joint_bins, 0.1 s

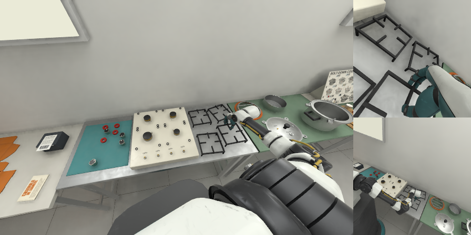R joints -10 58 81 55 -47 9, 362 -601 78, -14 3 -99, 96 -25 -15, 43, tips 15 17 125, 24 75 125, 6 75 125, -10 41 58, -22 40 53. Torso joints 460. Base. Head -26 49. Camera 61 -42 760, 59 -28 -75, -44 -90 0

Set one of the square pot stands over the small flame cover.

130 126 138 121 119 138 73 128 128 128 128 128 128 128 128 128 128 128 127 128 129 127 128 128 128 128 128 128
